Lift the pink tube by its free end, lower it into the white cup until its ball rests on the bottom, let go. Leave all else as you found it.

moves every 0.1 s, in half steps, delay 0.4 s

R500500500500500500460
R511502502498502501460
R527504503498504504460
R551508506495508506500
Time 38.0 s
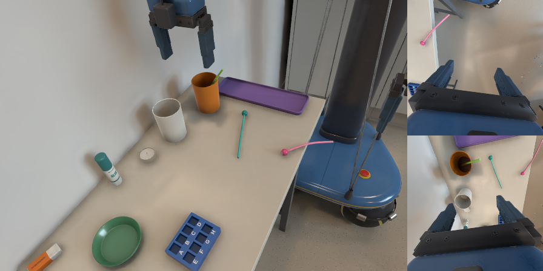C545 R483567371500600500586500449094e534533428 L575582320500600500586500449094e629536377

R572512508490514510460
R589516511489516513460
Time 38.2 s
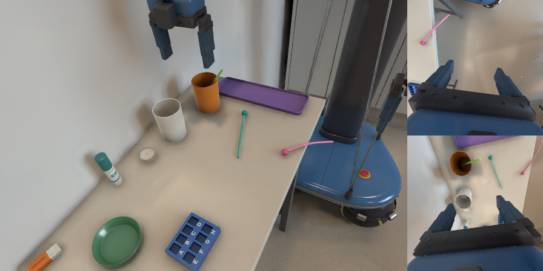C545 R484567372499600499586500448094e535534428 L575582319500600500586500449094e629536377

R594516512489516515470
R596516510488516514500
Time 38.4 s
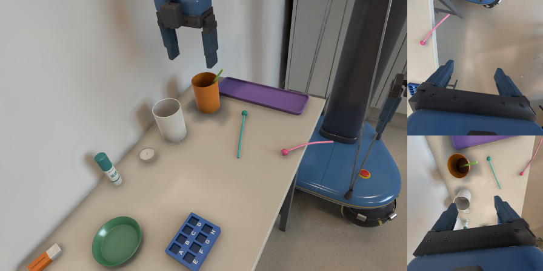C545 R489568372497600498584501446070e539536431 L575582319500600500586500449094e629536377

R596518510489518513500
R594520512489518513500
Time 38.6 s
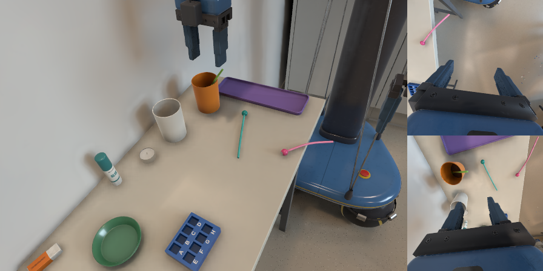C545 R496569373493600494581502442048e543538434 L575582319500600500586500449094e629536377

R594518512486516512500
R595520509486516512500
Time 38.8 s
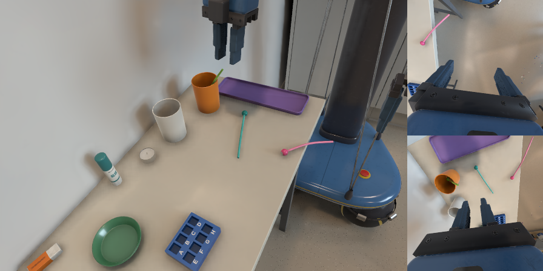C545 R507571374487599491577505437025e551541441 L575582320500600500586500449094e629536377

R594526504488516514500
R591534497489516513500
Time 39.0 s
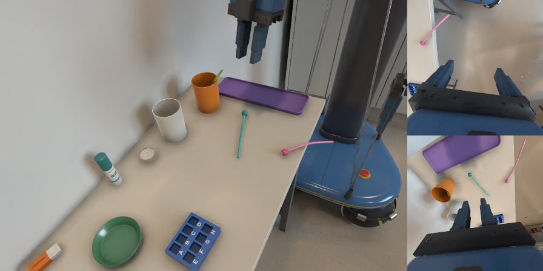C545 R517573375481597488572506431025e557543449 L575582320500600500586500449094e629536377

R585544489489518513500
R577554477489518513500
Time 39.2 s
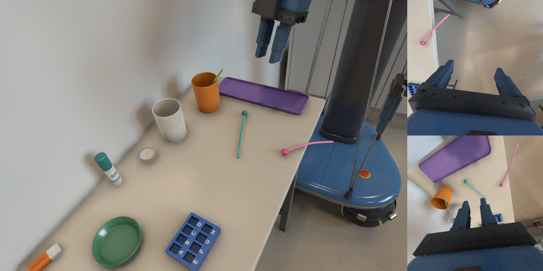C545 R528575376475596484568506427025e562544457 L575582319500600500586500449094e629536377

R568562469486516512500
R555570461486516512500
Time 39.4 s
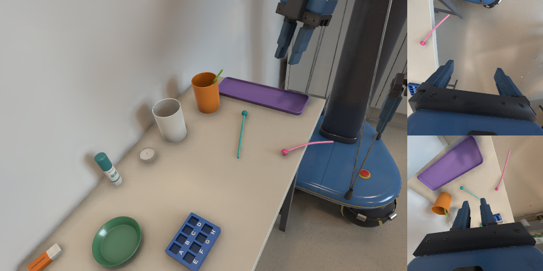C545 R540579376467593481561506421025e562544465 L575582320500600500586500449094e629536377

R542576453489516513500
R532576448489516513500
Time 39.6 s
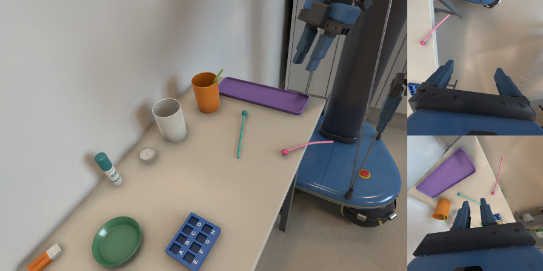C545 R549585374461590480555506417025e561544464 L575582320500600500586500449094e629536377

R521574446488516511500
R512560455490514510500
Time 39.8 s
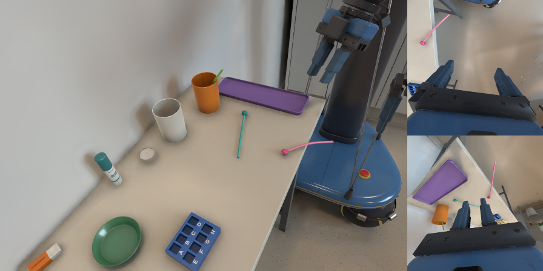C545 R555593370455587478550504413025e562544460 L575582320500600500586500449094e629536377

R504542468493510507500
R502524482
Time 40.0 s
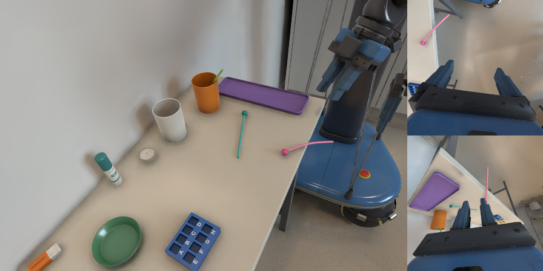C545 R559601364449583478544503410025e564543453 L575582320500600500586500449094e629536377

R500508493
R499500498499500498500
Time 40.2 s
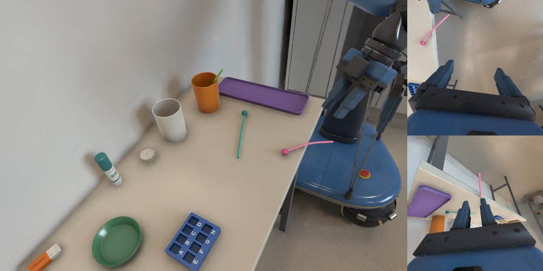C545 R560607360445581478540502408025e566543449 L575582320500600500586500449094e629536377

hold
hold
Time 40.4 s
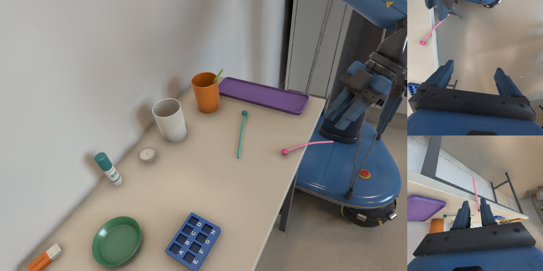C545 R561611357442579478537501407025e568542442 L575582319500600500586500449094e629536377

R500510500
R500524500498500504500
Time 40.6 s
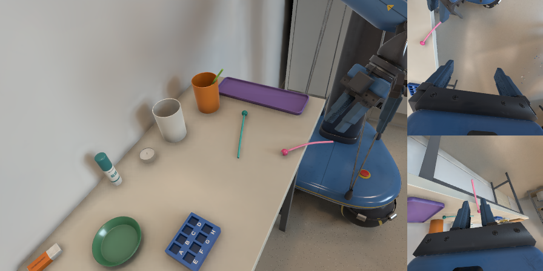C545 R561611357443579478537500407025e568542442 L575582319500600500586500449094e629536377

R500536500497502507500
R502546499497502507500
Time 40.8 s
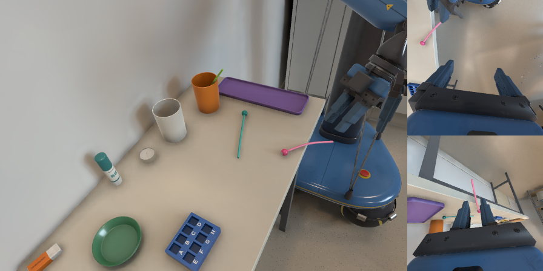C545 R561611357443579477537500407025e568542442 L575582320500600500586500449094e629536377

R502546499497502507500
R503542500498500504500
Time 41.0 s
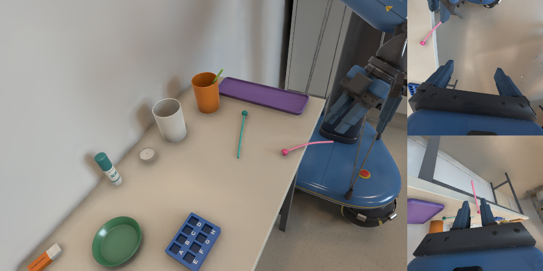C545 R560614357442578477537500407025e569542441 L575582320500600500586500449094e629536377

R501532502
R500522500500500500500
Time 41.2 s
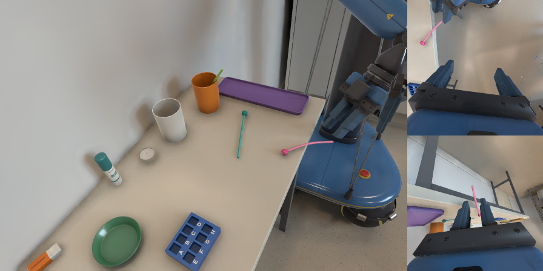C545 R560618356440577477536500407025e569541440 L575582320500600500586500449094e629536377

R500510500
R501504502500500500500
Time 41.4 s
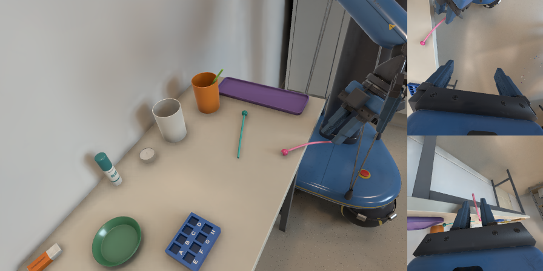C545 R561623356438575477535500406025e571540436 L575582320500600500586500449094e629536377

hold
R500500500500500500474
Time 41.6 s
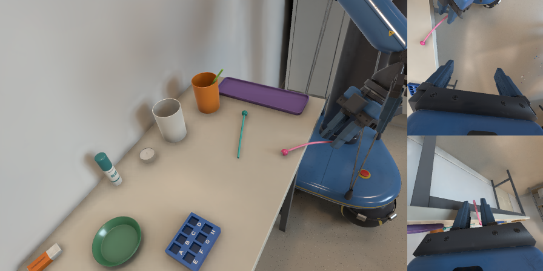C545 R561627356438575476535500406025e573539433 L575582319500600500586500449094e629536377

hold
hold
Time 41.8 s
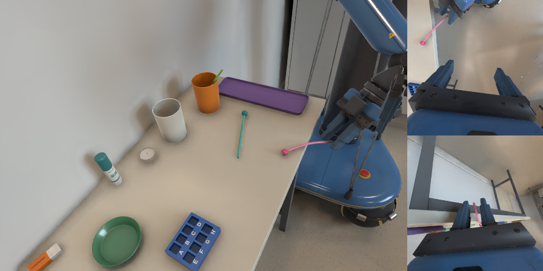C545 R561627357438574476535500406025e573539432 L575582320500600500586500449094e629536377

R500498500
hold
hold
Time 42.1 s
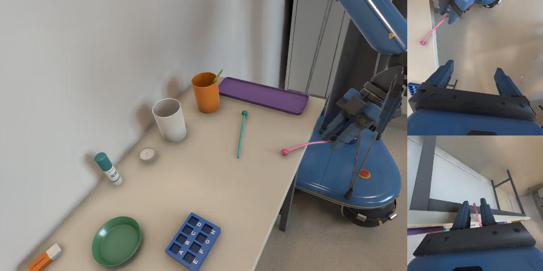C545 R561627356438574476535500406025e573539432 L575582320500600500586500449094e629536377

hold
hold
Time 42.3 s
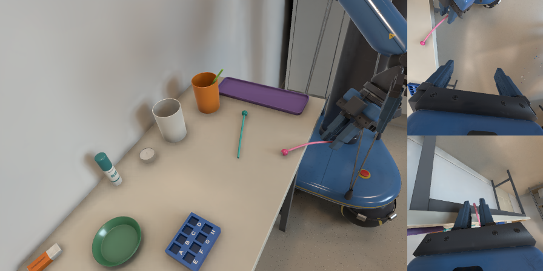C545 R561627356438574476535500406007e573539432 L575582320500600500586500449094e629536377

R499484498
R493466497
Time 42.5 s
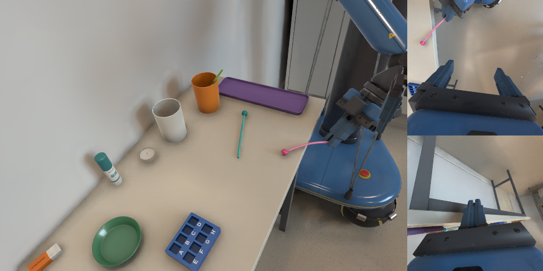C545 R561627356438574476535500406004e573539432 L575582320500600500586500449094e629536377

R483444497500500497500
R474426494502500496500
R463422492503500490500
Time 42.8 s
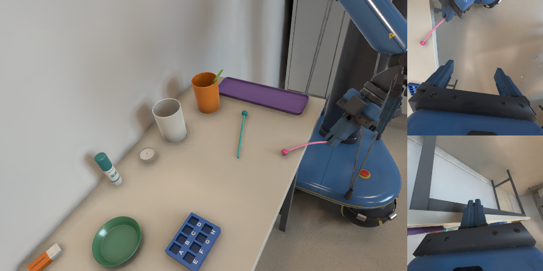C545 R561627356438574476535500406004e572539433 L575582320500600500586500449094e629536377

R454424494505500487500
R444426493507500485500
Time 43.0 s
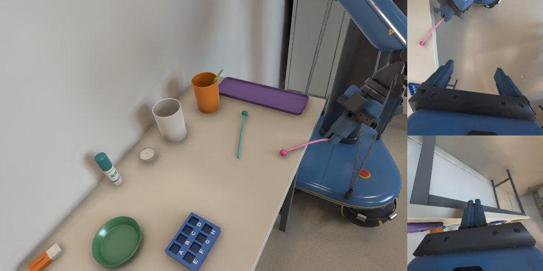C545 R560623356438575476535500406004e572540435 L575582319500600500586500449094e629536377

R439430494507500485500
R437432501507500485500
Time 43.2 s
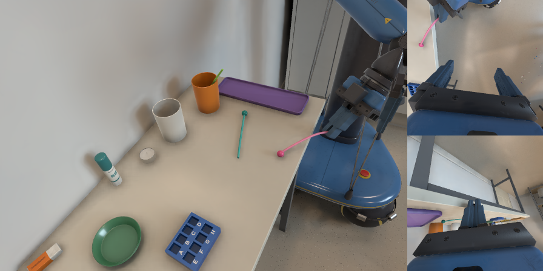C545 R557613355440577477536500407004e567542441 L575582320500600500586500449094e629536377

R439434507507500485500
R438434510507502485500
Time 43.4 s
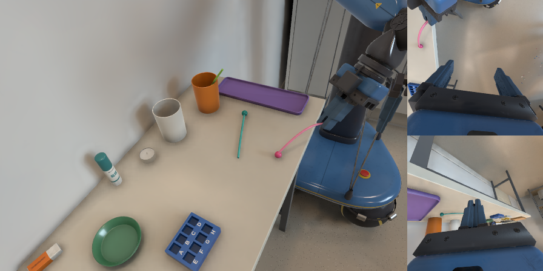C545 R553607355444580478536499407004e566542443 L575582320500600500586500449094e629536377

R438432512507502485500
R438432517507500485500
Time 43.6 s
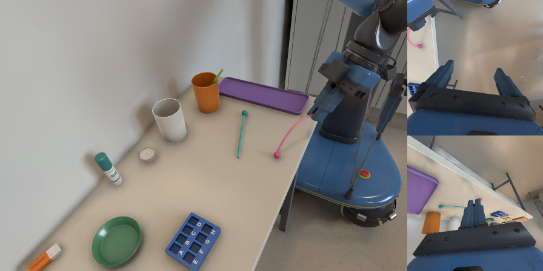C545 R544597354450585480536499407004e563543445 L575582320500600500586500449094e629536377

R439434521507500485500
R437438522507500485500
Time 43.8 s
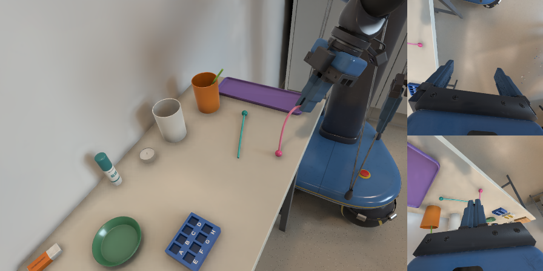C545 R539592355454587482536500407004e563543445 L575582319500600500586500449094e629536377

R432442521507500485500
R424450524505502489500
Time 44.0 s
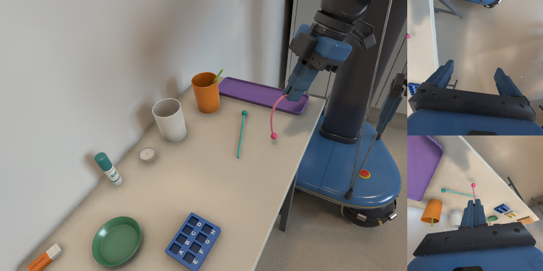C545 R531583357461591485536500407004e560542444 L575582320500600500586500449094e629536377

R418460526
R415470529
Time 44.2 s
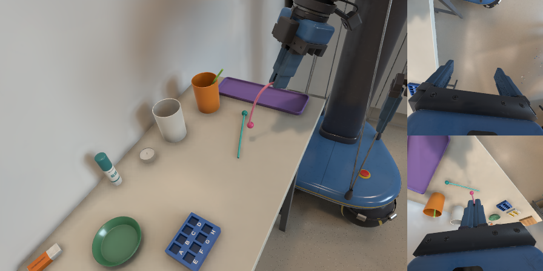C545 R525577358465593486536500407004e559542443 L575582320500600500586500449094e629536377

R412478528
R410488529
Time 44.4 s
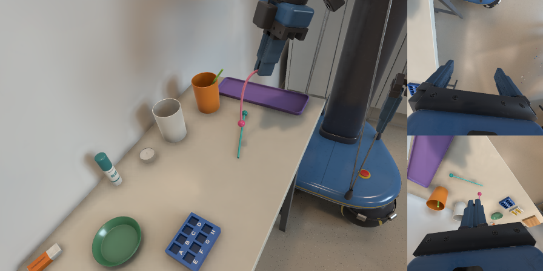C545 R518571361471595488536500407004e557542440 L575582320500600500586500449094e629536377

R412494528
R417498525
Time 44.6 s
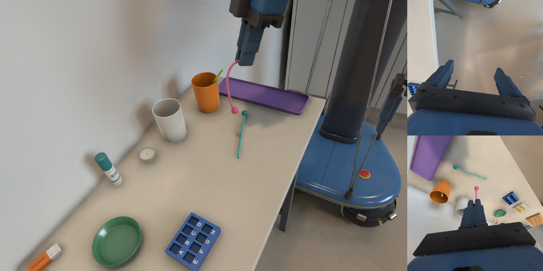C545 R509566364473596489536499407004e553541438 L575582319500600500586500449094e629536377

R426500523
R447500518
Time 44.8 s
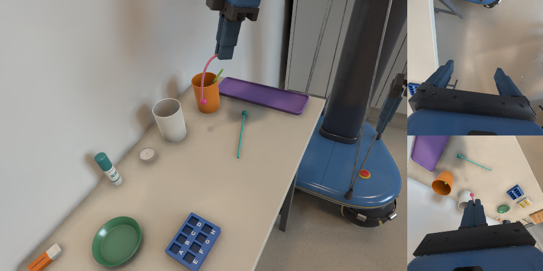C545 R499564367473596489535499407004e550540437 L575582320500600500586500449094e629536377

R466500512
R483498504
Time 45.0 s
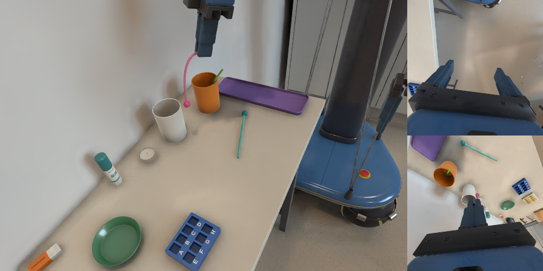C545 R487563371473596489535500407004e545539436 L575582320500600500586500449094e629536377

hold
hold
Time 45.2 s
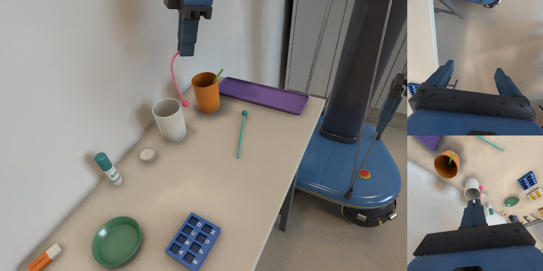C545 R481563373473596489535500406004e543539436 L575582320500600500586500449094e629536377

hold
hold
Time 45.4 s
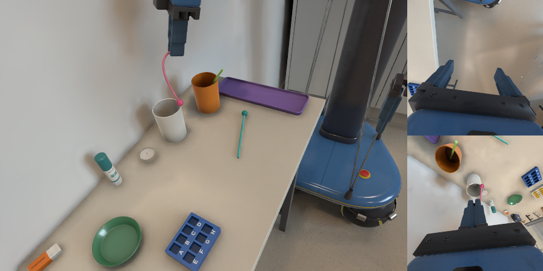C545 R477563374473596489535500407004e542538436 L575582320500600500586500449094e629536377

hold
hold
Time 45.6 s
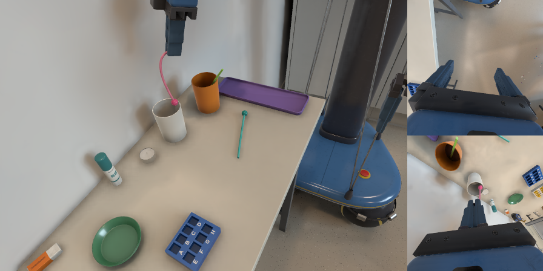C545 R476563374472596489535500406004e541538435 L575582320500600500586500449094e629536377

hold
hold
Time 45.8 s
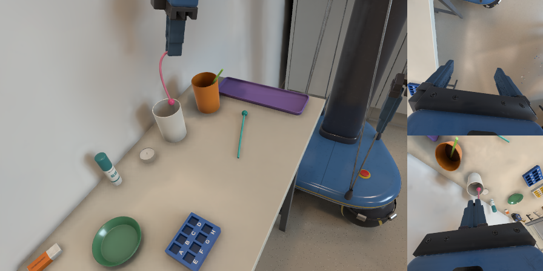C545 R476563374472595489535500406004e541538435 L575582320500600500586500449094e629536377

hold
hold
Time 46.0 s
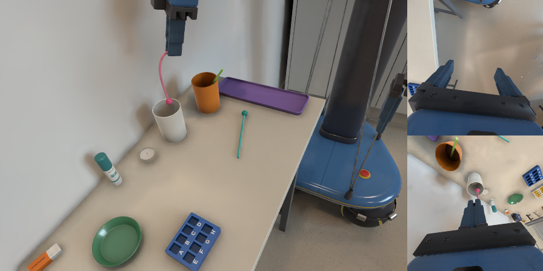C545 R476563374472596489535500406004e541538435 L575582320500600500586500449094e629536377

hold
hold
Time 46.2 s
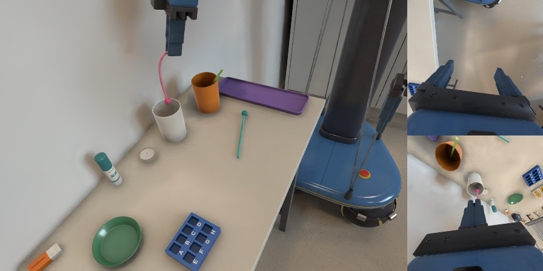C545 R476563374472596489535500406004e541538435 L575582320500600500586500449094e629536377

hold
hold
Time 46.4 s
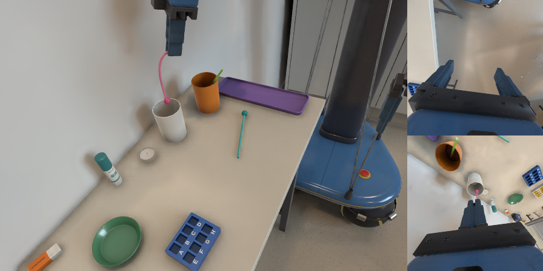C545 R476563374472596489535500406004e541538435 L575582320500600500586500449094e629536377

hold
hold
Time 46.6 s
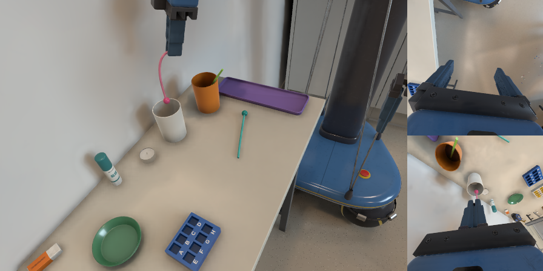C545 R476563374472596489535500406004e541538435 L575582320500600500586500449094e629536377

hold
hold
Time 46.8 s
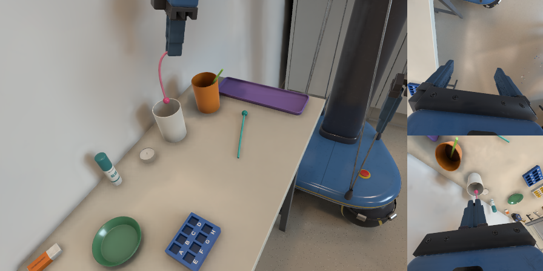C545 R476563374472596489535500406004e541538435 L575582320500600500586500449094e629536377

hold
hold
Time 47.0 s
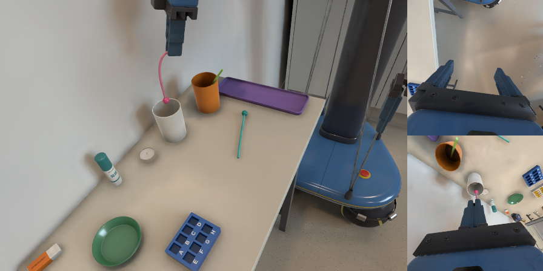C545 R476563374472596489535500406004e541538435 L575582320500600500586500449094e629536377

hold
hold
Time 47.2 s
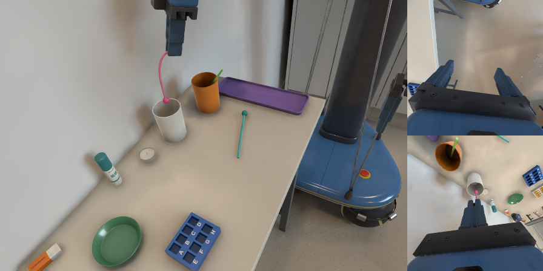C545 R476563374472596489535500406004e541538435 L575582320500600500586500449094e629536377

hold
R497516500
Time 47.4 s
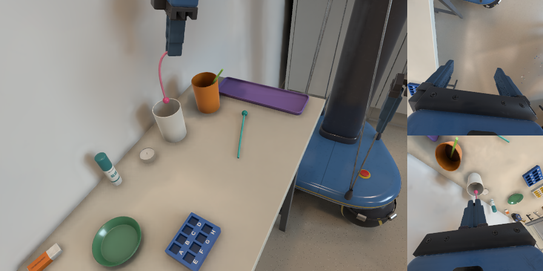C545 R476563374472596489535500406004e541538435 L575582320500600500586500449094e629536377

R492534499
R490554500
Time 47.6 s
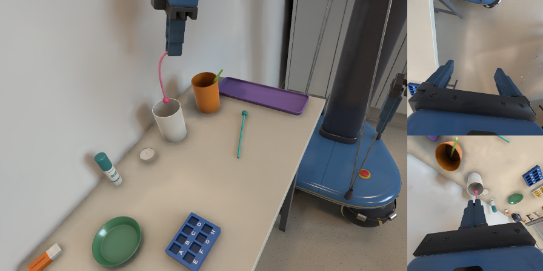C545 R476563374472596489535500406004e541538435 L575582320500600500586500449094e629536377

R493568500
R497572500
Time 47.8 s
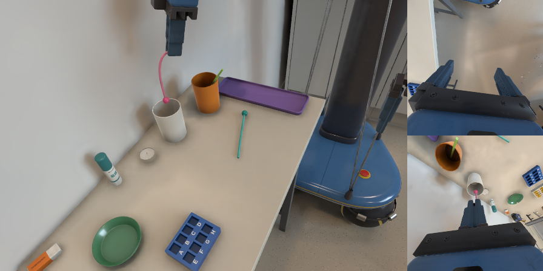C545 R476564374472595489535500406004e541538436 L575582320500600500586500449094e629536377

R500570500
R500564500
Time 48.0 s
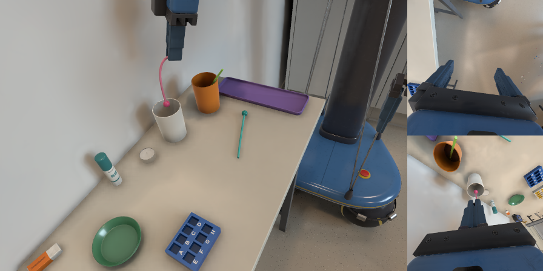C545 R475568374472596490535500406004e542539436 L575582320500600500586500449094e629536377

R500554500
R500538500
